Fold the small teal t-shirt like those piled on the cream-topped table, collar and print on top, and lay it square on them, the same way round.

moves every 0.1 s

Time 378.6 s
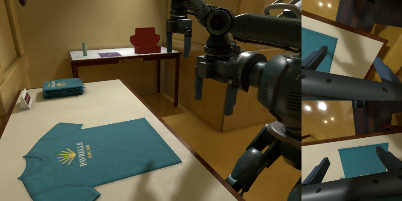C522 R522537466500600499547500412110e563503526 L538559387500600500547500412110e604517356

hold
hold
L498501503502500501500
L495503507504500501500
L493505511507499502500
L489505516510499503500e498504499
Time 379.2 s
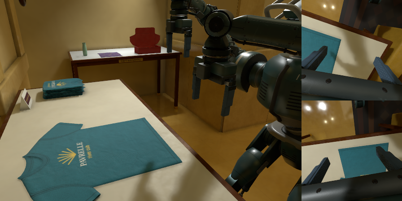C522 R522537466500600499547500412110e563503526 L536560390498600506547507412110e604518355

L487505520514498504500e498504499
L484505524516497505500e496507497
L480504526519496506500e495510496
L477501530522494506500e494512496
L475498531523492506500e494513496
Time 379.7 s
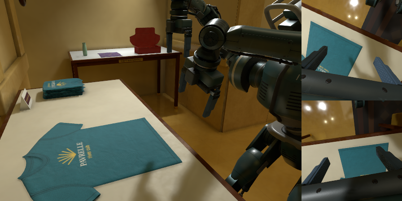C522 R522537466500600499547500412110e563503526 L526562403487592537551538423110e601523354

L471494531526490507500e494514495
L467490528528488507500e494516495
L464486524530486506500e494517495
L461482519531483506500e493519495
L457480510532480505500e494520495
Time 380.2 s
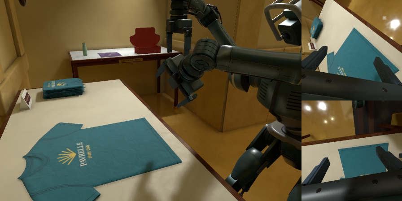C522 R522537466500600499547500412110e563503526 L507556417463559572557575467110e597531352

L455480498532477504500e493520495
L452482487532474502500e495521495
L451485475532472500500e495522496
L453489464532470499500e494523496
L456493454530469499500e496522496
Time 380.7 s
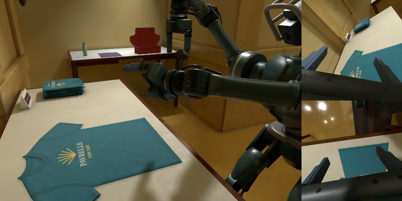C522 R522537466500600499547500412110e563503526 L482547408426514565552574543110e594543350

L460497444529467498500e497519497
L466501438527466497500
L474502435524466496500
L484499436521468496500e498511499
L492501438519469493500e499512499
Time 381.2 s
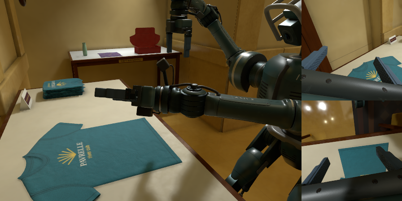C522 R522537466500600499547500412110e563503526 L466547375401498512511539592110e593551349

L499510442517472489500e500510499
L505519449515475486500e499507500
L511526458515478483500e500506500
L515531468515482481500e499505501
L518534476514486479500e500505501
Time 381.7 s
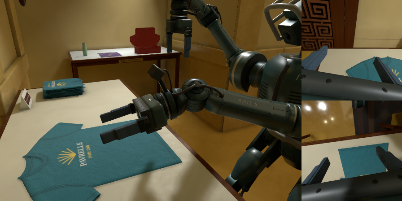C522 R522537466500600499547500412110e563503526 L470558349408528472474512596110e593555349

L521536484513489479500e498504501
L523536491512491480500e500506500
L523536494511493481500
L523536496511494482500
L522534497509494483500
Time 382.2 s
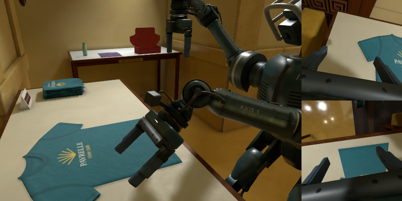C522 R522537466500600499547500412110e563503526 L482578344431565470462502592110e593558349

L520530498508494485500
L517524500506495488500
L514519500505496491500
L510512500503497494500
L506507500
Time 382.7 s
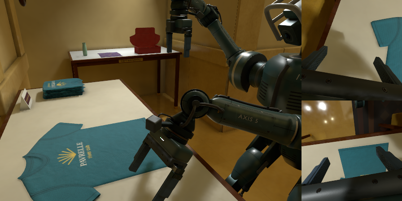C522 R522537466500600499547500412110e563503526 L491590344448581473454500589110e592561349

L502502500500500499500
hold
hold
hold
hold
R500500500499501500500
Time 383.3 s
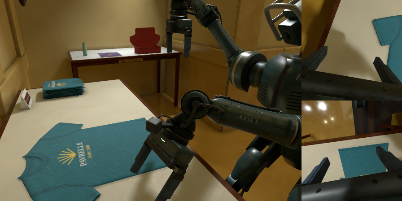C522 R522537466500600499547500412110e563503526 L492591344449582473454500589110e592561349

R500500499498502500500
R500500498495504500500
R500499497492506500500
R500498496490508500500e506502510
R500497494488511500500e508502512
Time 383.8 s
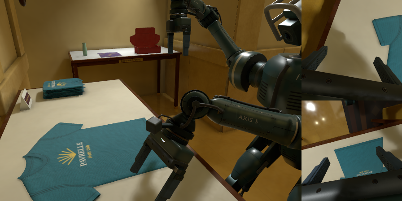C522 R522537464499599486536487408110e564504530 L492591344449582473454500589110e592561349

R500495492484513499500e508505515
R500494491481515497500e508508518
R500491490479517496500e508510520
R500487488476519494500e509512522 L500500500
R500483488474520491500e509514523
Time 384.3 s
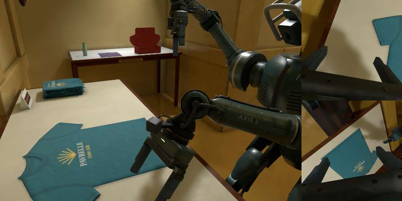C522 R523531459497586449504449414110e569508540 L492591344449582473454500589110e592561349

R500479489471521488500e509517524
R499474489469521486500e509520525
R499469491467521482500e508523524
R498465493464521477500e507526524
R497461497462519474500e505529522
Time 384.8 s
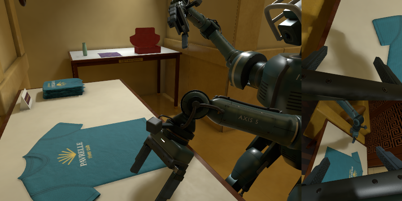C522 R522515454491542410452419467110e573520553 L492591344449582473454500589110e592561349

R496458502461516470500e503531520
R494457507459513465500e500534518
R491458513458510461500
R488461517458507459500
R486466520458502456500
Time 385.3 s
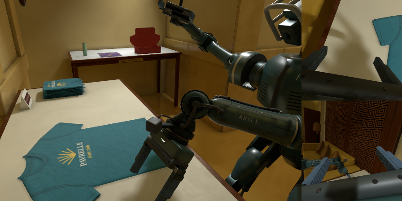C522 R518492461478477405407475527110e573538563 L492591344449582473454500589110e592561349

R484473521458497454500
R482483519459493452500
R481493515460490451500
R481502509461487449500
R482511499464483449500e475530489
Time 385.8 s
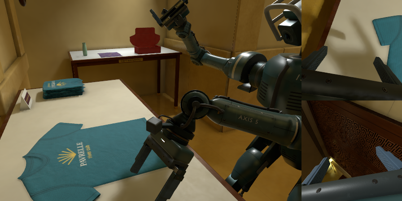C522 R508487468453446430432572490110e564558562 L492591344449582473454500589110e592561349

R483522488466481447500e473525484
R485533476469479445500e471522479
R487545462472476442500e470517475
R491554451477475440500e471511473
R501560442482476439500e472505472
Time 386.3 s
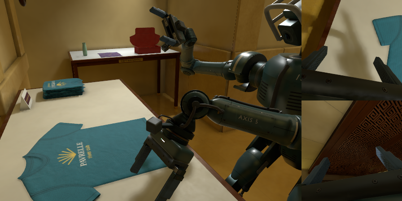C522 R501506452437470429529576442110e549569550 L492591344449582473454500589110e592561349

R513563437488478440500e473500470
R525562439494482443500e475497470
R535561444500486445500e477492470
R544560451506489449500e479488468
R550558460511492453500e481487468
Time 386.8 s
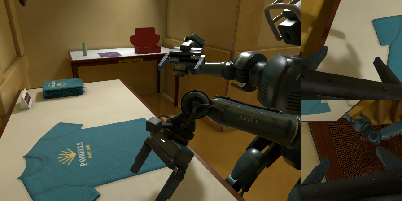C522 R519544418463530412591493459110e536566533 L492591344449582473454500589110e592561349

R552555471515496458500e484484470
R552551482519499462500e487480471 Le500499499
R550547492522502467500e490479474
R547544500523504472500e492480474
R540538507523506478500e494482478
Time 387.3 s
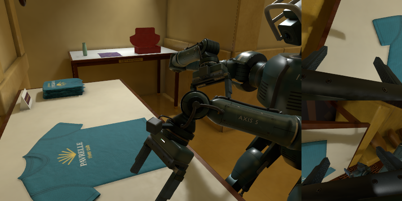C522 R544568412493572431574457448110e529556517 L492591344449582473454500589110e592561349

R535532513524507482500e496480478
R529527516523508486500e498479480
R524523517521508489500e499482483
R519518517519508492500e500484484
R516515517517507494500e500488487
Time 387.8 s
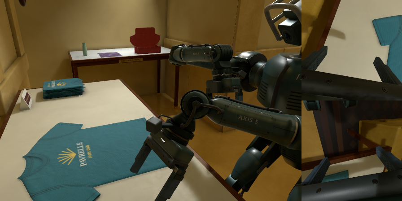C522 R560583421506595469553470420110e528546507 L492591344449582473454500589110e592561349

R512511515514506496500e501489490
R508508513511505498500e501491492
R506505509508504499500e501493494
R504503506505503499500
R501501503503501499500
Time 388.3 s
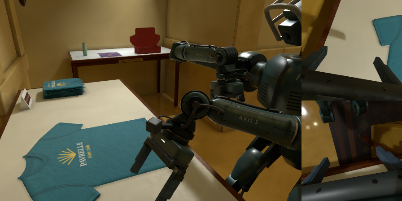C522 R564587427508598484545482413110e529542503 L492591344449582473454500589110e592561349

R500500501
R500500500500500500500
hold
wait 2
B502497500
B504493499
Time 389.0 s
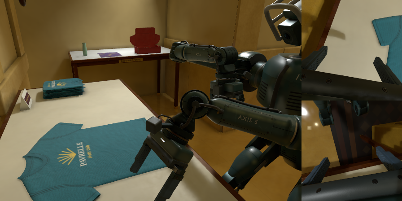C522 R563587427508599485545483413110e528542503 L491591344449582473454500589110e592561349

B506489499
B507487499
B509484499
B511480498
B513477497
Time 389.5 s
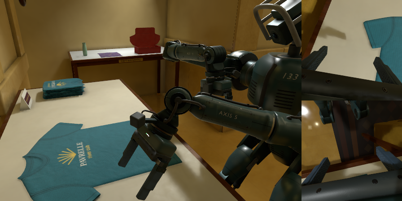C522 R555587433508599485545483412110e521542509 L482591351449582474454500589110e584561354

B515475497
B516473498
B517470498
B517468497
B519466496
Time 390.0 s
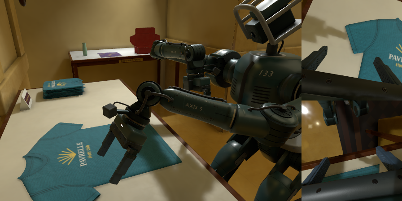C522 R539587445508598485544483412110e506542520 L465591363448582474455500590110e568561365

B520465496
B520464497
L500500500 B521463497
B522462496
B522461496
